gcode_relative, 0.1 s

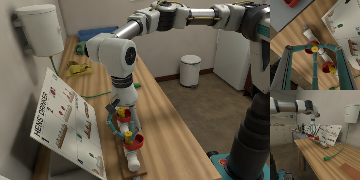R 599 170 113, 0 0 -100, 57 -82 0, 22, tips 0 -17 199, 15 9 199, -15 9 199. Base. Camera 573 650 587, -1 -85 -53, -100 5 -6

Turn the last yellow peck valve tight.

G91 G1 X0.0 Y0.0 Z0.0 A0.0 B-0.2 C-12.3 S6.8
